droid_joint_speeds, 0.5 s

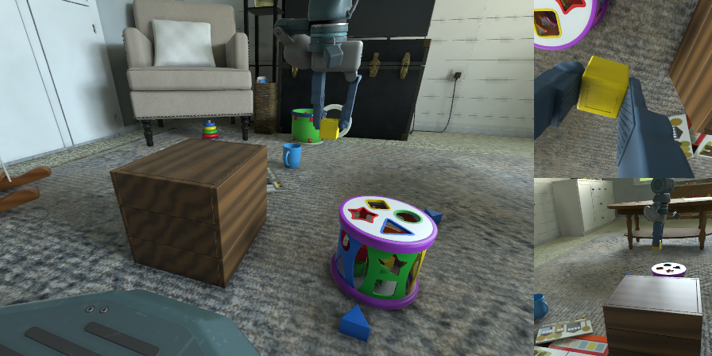R joints 13 85 79 10 8 -20, 599 -129 344, 13 -1 -99, 6 100 0, 34. Torso joints 15. Camera 70 -179 443, 87 28 -40, 31 -95 1

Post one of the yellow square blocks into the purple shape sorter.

[0.36, 0.34, -0.51, 0.37, 0.20, -1.09, 1.00, 0.000]
